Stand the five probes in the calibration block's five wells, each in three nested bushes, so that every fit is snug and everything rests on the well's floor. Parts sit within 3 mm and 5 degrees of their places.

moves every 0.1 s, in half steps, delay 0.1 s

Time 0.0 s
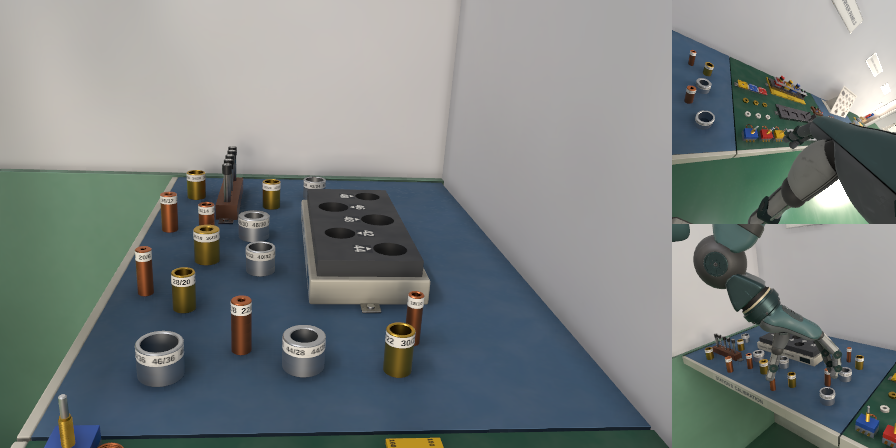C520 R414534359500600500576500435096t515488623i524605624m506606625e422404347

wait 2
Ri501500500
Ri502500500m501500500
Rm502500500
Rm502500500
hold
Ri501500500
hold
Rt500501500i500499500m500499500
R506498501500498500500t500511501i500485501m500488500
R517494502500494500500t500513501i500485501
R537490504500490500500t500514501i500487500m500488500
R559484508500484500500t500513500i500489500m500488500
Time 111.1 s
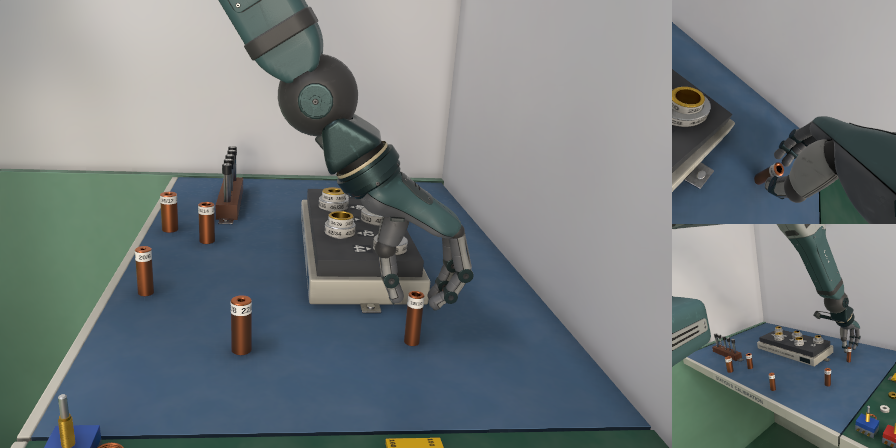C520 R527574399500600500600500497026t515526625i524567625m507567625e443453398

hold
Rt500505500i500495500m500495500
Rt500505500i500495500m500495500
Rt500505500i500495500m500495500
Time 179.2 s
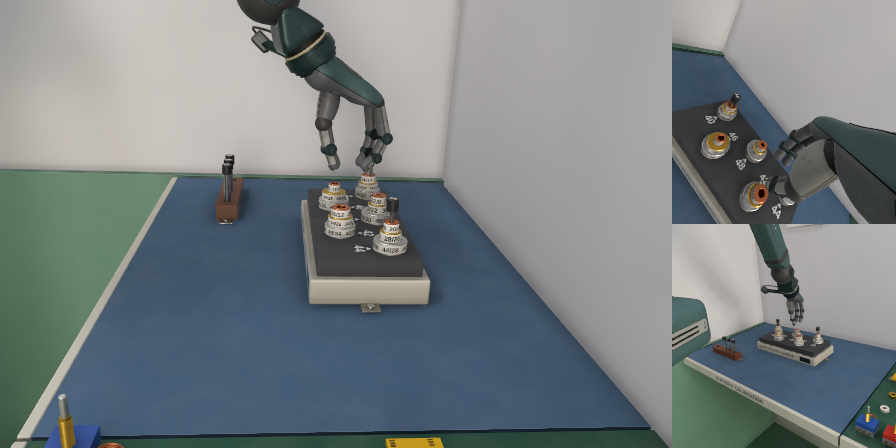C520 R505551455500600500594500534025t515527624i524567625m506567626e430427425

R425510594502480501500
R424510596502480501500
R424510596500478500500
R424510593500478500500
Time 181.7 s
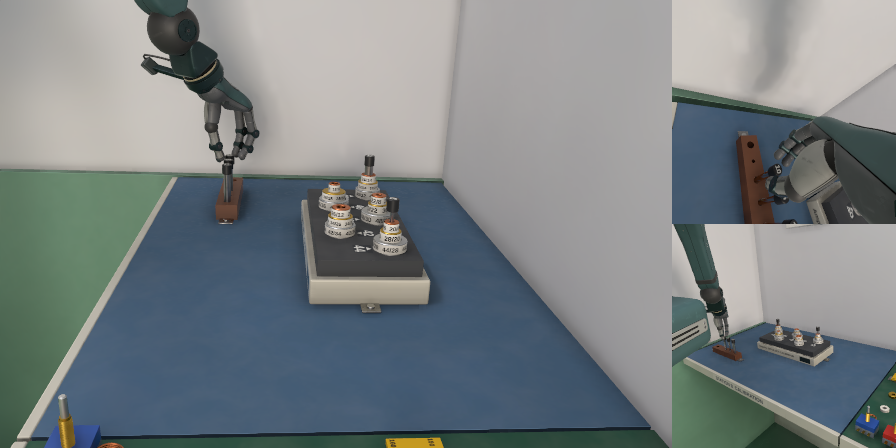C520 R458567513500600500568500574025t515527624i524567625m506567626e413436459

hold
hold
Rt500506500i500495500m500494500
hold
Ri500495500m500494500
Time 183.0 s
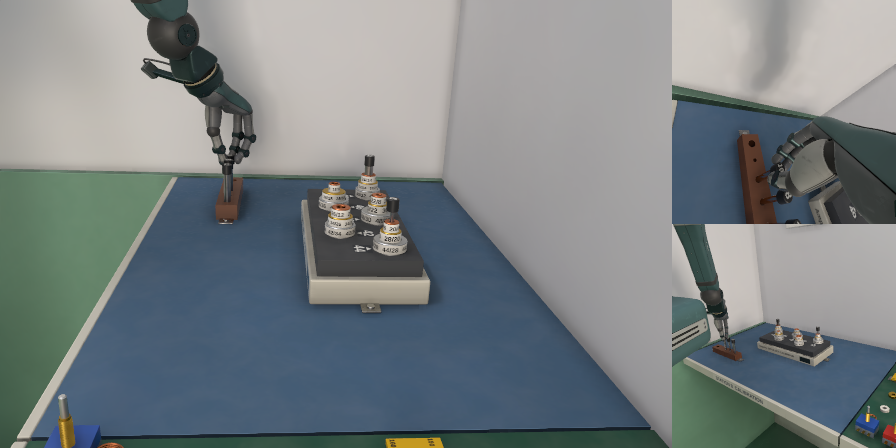C520 R458567513500600500568500574009t515534625i524558626m507558626e413437459

Rt500505499i500498499
hold
R500498500
R500488500
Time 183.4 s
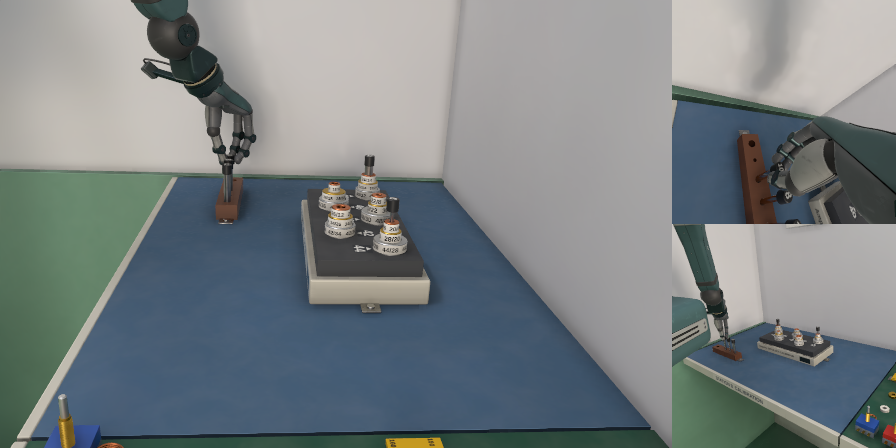C520 R458567513500600500568500574009t516534625i524558625m507558626e413437459

R500474500
R501454498
R499438497
R501428498t500506498
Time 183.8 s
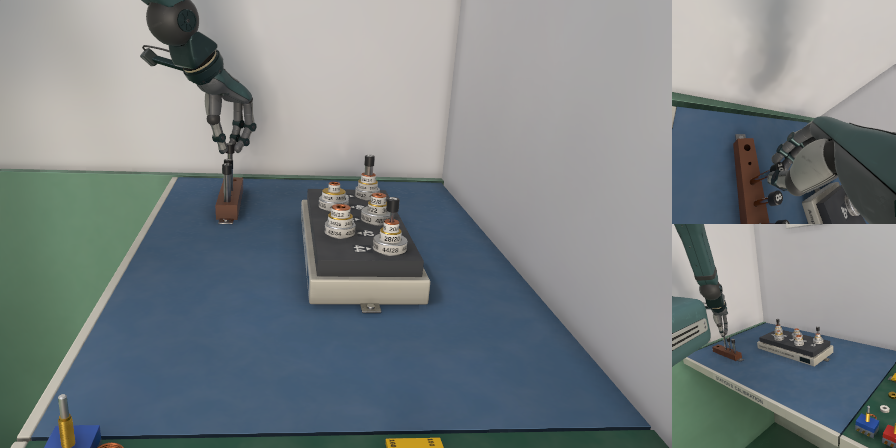C520 R458558513500600500568500574009t516534625i524558625m507558626e411430456

R505426496
R515420490500504500500
R525422479500506500500i499497499
R547446457500512500500
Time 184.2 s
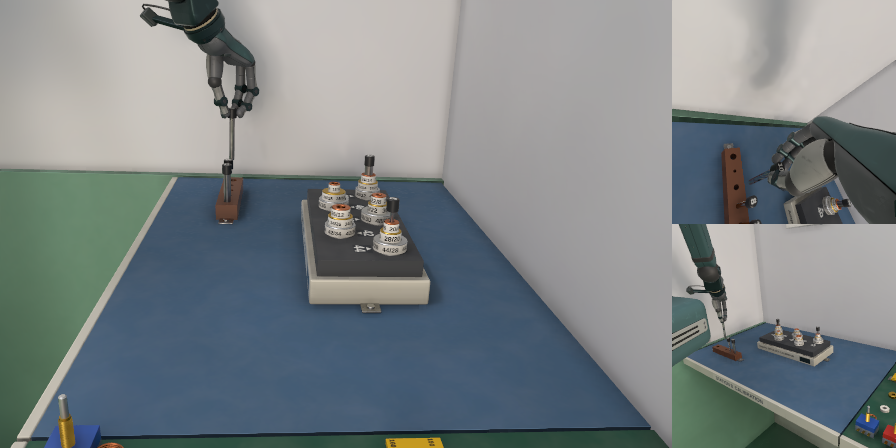C520 R461542511501600500569499572009t516534624i524558625m507558626e407419450

R569474437499518502500
R584492427499522502500
R588498424500522500500
R589500422500520500500
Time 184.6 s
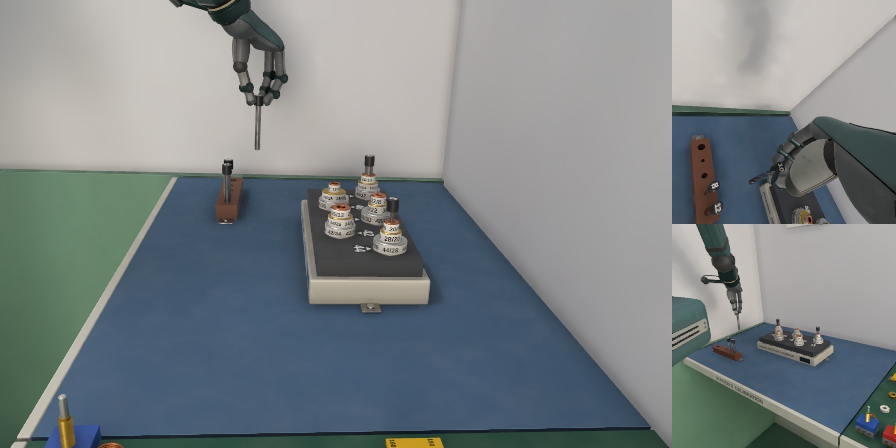C520 R476539498500600500579500561009t516534624i524558625m507558626e413417442

R589500422498520499500
R589500422500520500500
R583498424501518498500
R571498434500516500500
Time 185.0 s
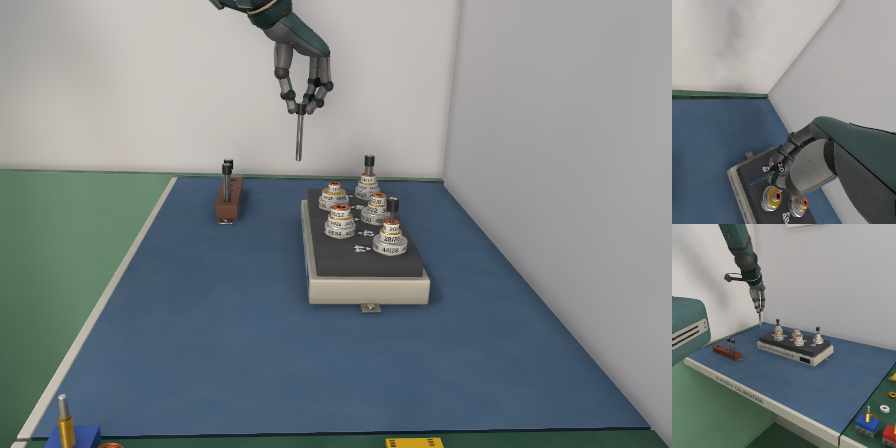C520 R494539482500600500587500550009t516534624i524558625m507558626e420420435

R560498446500512500500
R542500463500508500500
R525500475501506498500
R512498486
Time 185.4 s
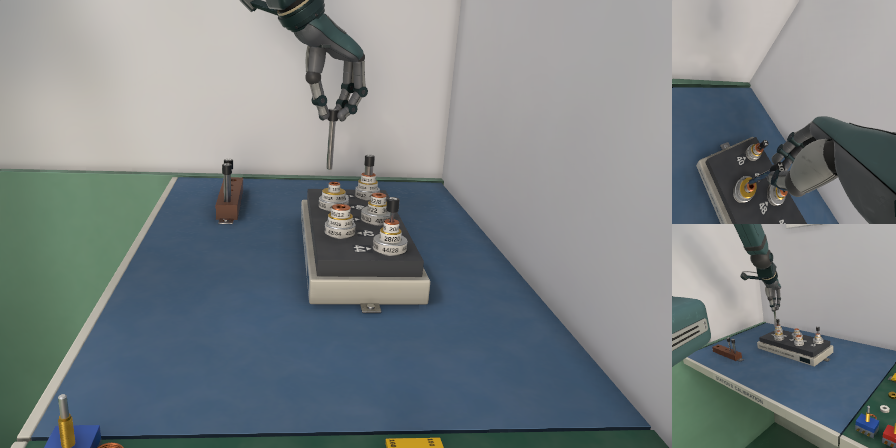C520 R503539474500600500590500543009t516534624i524558625m507558626e424423432

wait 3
R500500500
hold
hold
R501510498
R502522496
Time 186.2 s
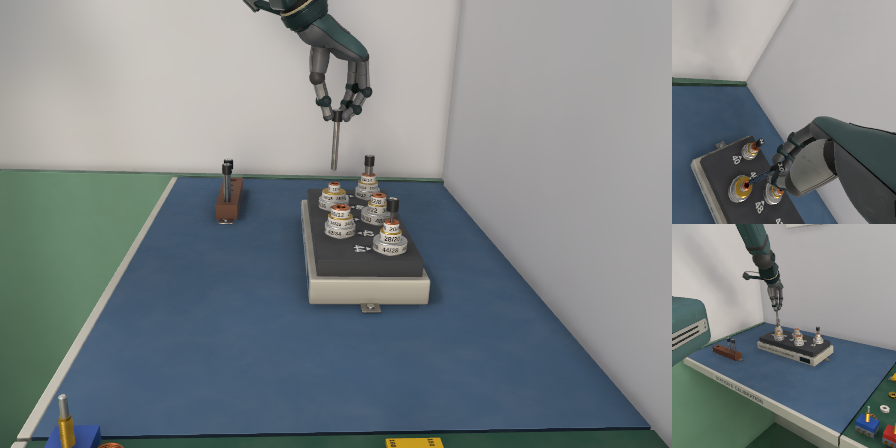C520 R504539474500600500590500543009t516534624i524558625m507558626e424423431

R504526497
R503522499
R500516500500500500500
R498512499
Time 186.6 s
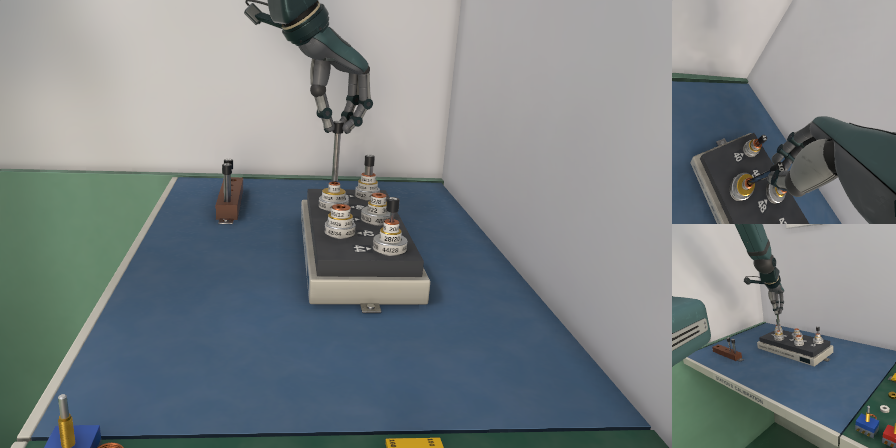C520 R505544473500600500590500543009t516534624i524558625m507558626e426426432

R500508500
hold
R500500500
Rt499506498
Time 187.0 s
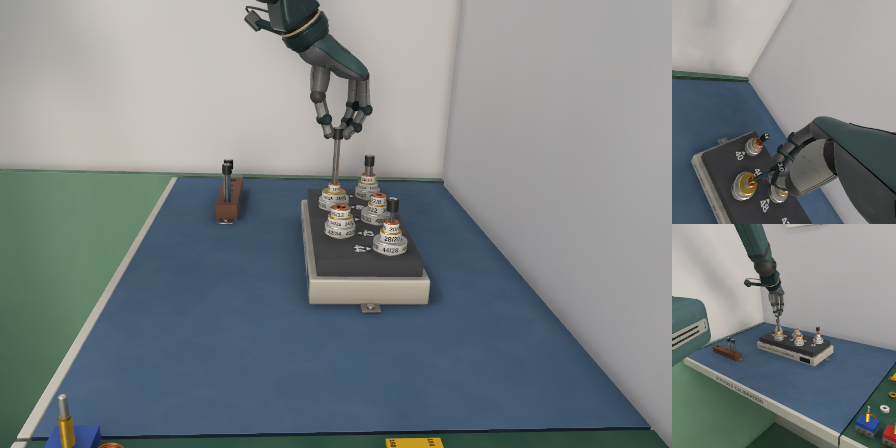C520 R504545473500600500590500543009t516534624i524558625m507558626e426427432

hold
R499508502
R496518503
R496532503
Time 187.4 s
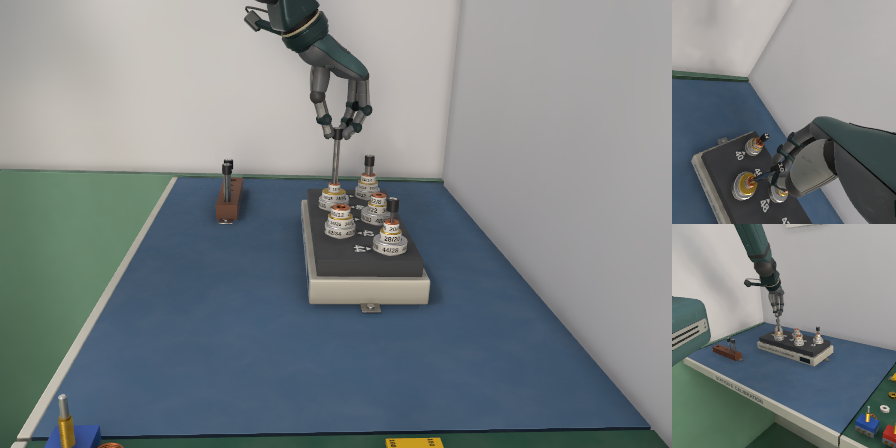C520 R504546474500600500590500543009t515534624i524558625m507558626e427428433

R497542501
R498546499
R500544500
R500532500
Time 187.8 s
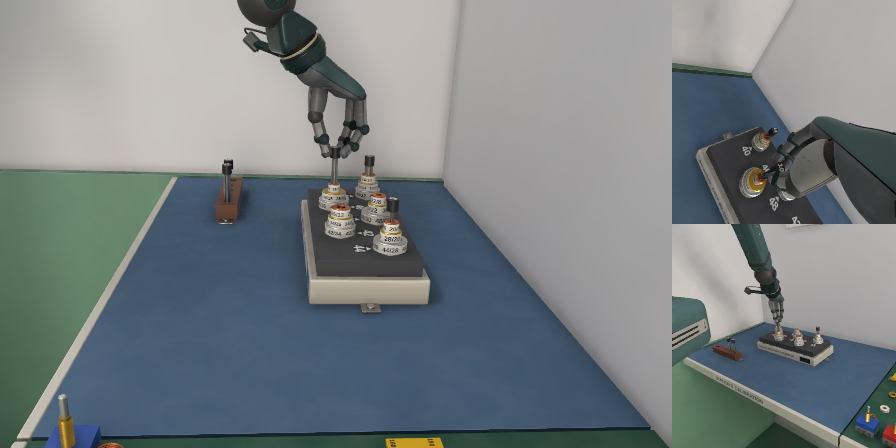C520 R504555474500600500590500543009t515534624i524558625m507558626e430434434

R500522500t500505499i500498500m500497500
Rt500502500i500499500m500499500
Rt500499500i500501500m500501500
Rt500497500i500504500m500503500
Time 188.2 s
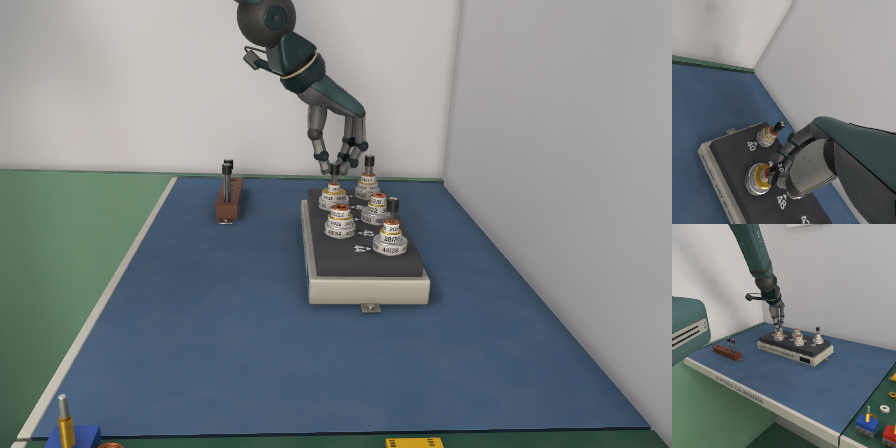C520 R504559474500600500590500543010t515533625i524558625m507559626e431436434

Rt500495500i500505500m500505500
hold
Rt500498500m500504499
Ri500502500m500502499
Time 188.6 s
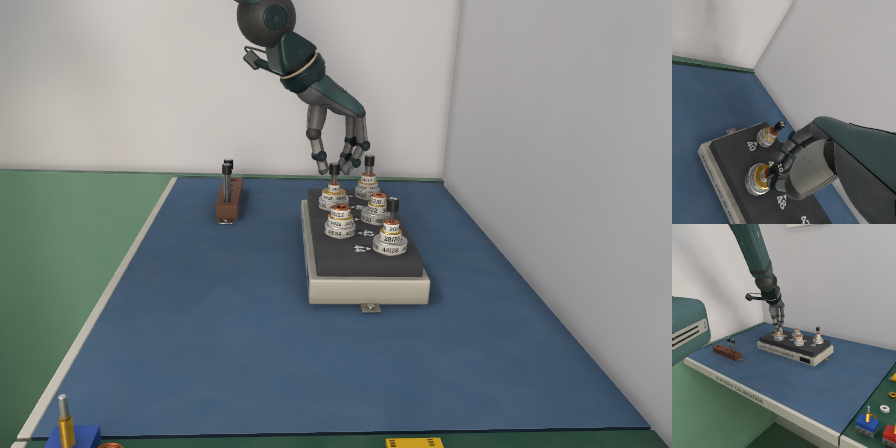C520 R504558474500600500590500543019t515529625i524563625m507563626e431436434

hold
hold
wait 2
R500490500
R496480503500498500500t500498500i500502500m500502500
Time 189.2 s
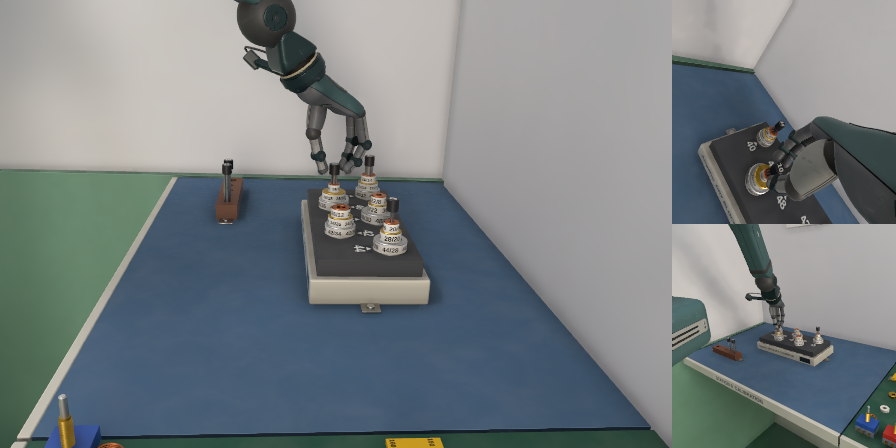C520 R504558474500600500590500543021t515529625i524565625m507565625e430436434

R482468513500496500500
R465462524500494500500
R444472538500490500500
R428490550500486500500
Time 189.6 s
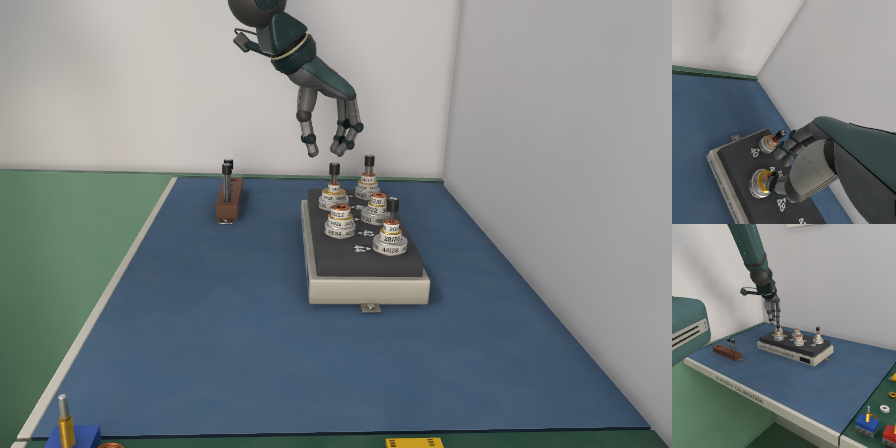C520 R497551478500600500588499547025t514527625i524567625m507567625e426429436

R418506556499482502500
R415514559499482502500
R414514561500482500500
R414514561500482500500
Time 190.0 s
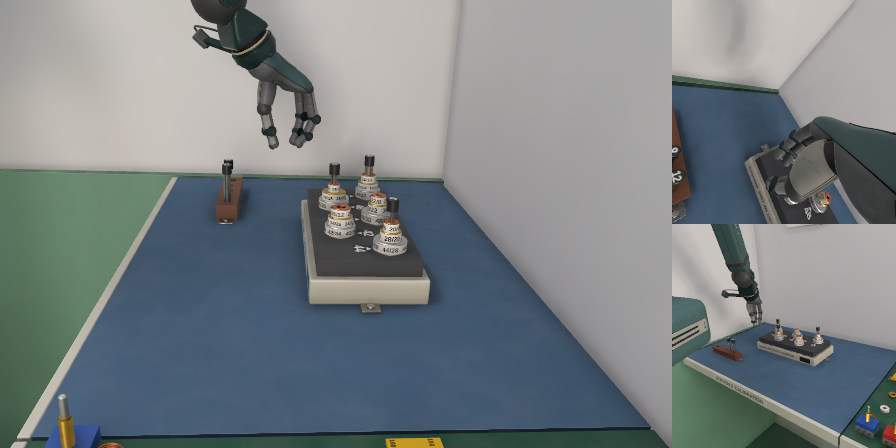C520 R480553490500600500582500558025t515527625i524567625m507567625e420426443

R416516560500482500500
R420516557500482500500
R431512549500484500500
R444508541500488500500
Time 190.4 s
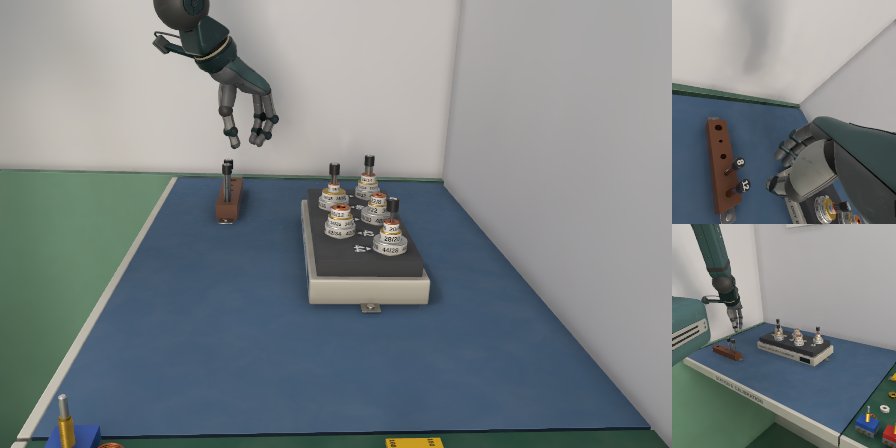C520 R464556501501600500573499568025t515527625i524567625m507567625e414426450

R461506527501492503500
R475504516
R488502510500498500500
hold
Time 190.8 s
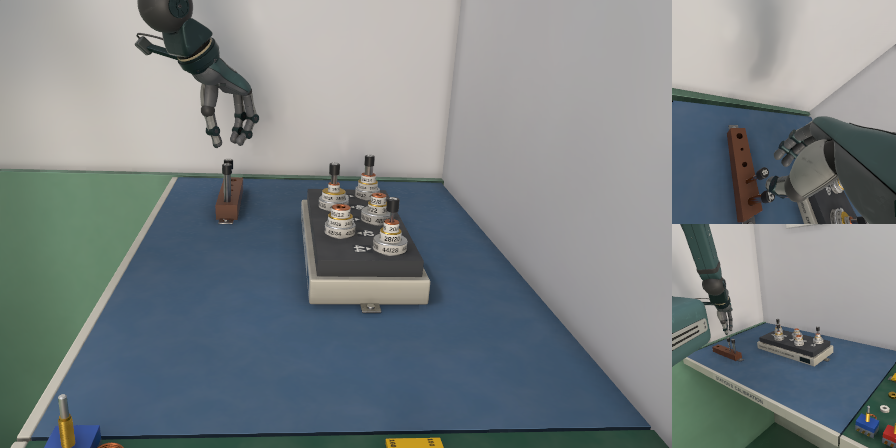C520 R458557505500600500571500571025t515527625i524567625m507567625e412426453

hold
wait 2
R502510501
R502520501
R501536503
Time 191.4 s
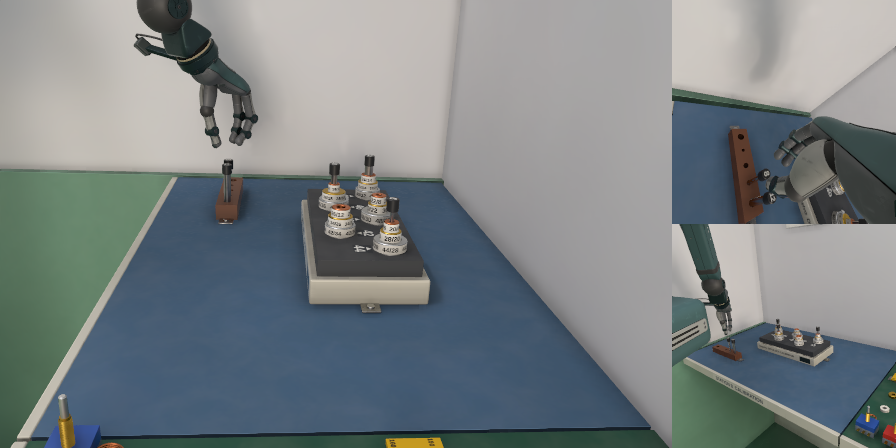C520 R458559505500600500571500571025t515527625i524567625m507567625e412428453

R501544503
R502538501
R502524501
R500510500
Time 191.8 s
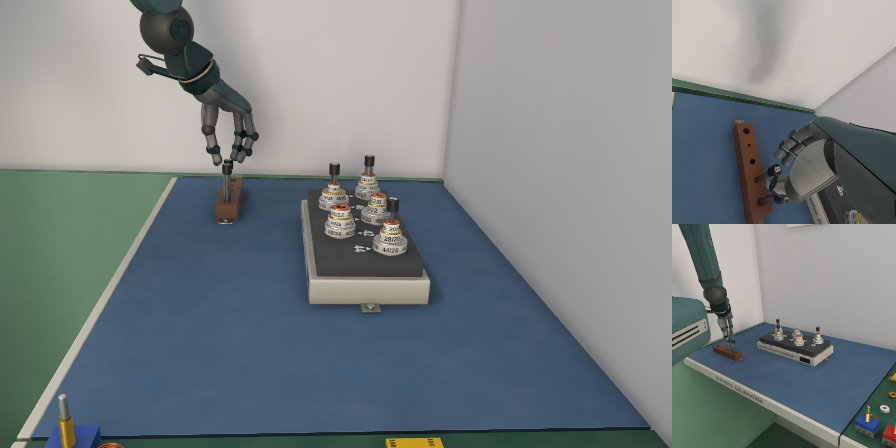C520 R459566505500600500571500571025t515527625i524567625m507567625e415434456

hold
R500500500
Rt501506500i500495500m499495500
hold
